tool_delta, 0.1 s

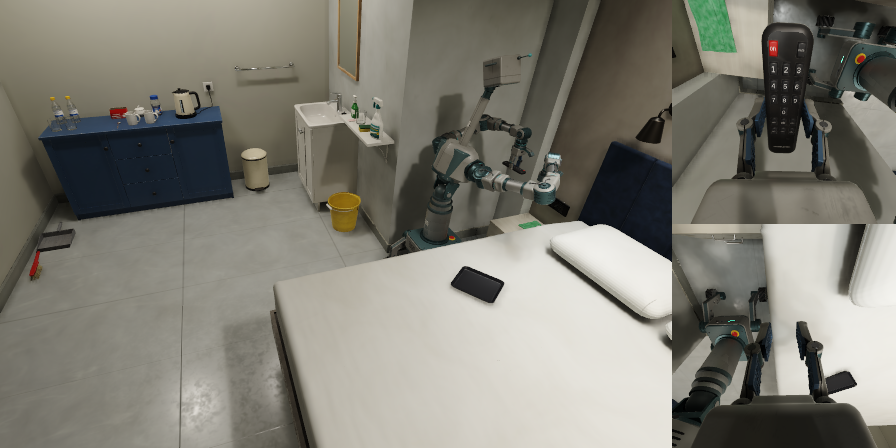R 1183 1108 1928, -1 100 -3, 33 -2 -94, 32. L 1140 1078 2229, 0 100 0, -92 1 -38, 45. Base. Camera 1956, 0 57 82, 100 0 0

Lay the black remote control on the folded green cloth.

R500500500500500500500 L500500500500500500487 B545501500
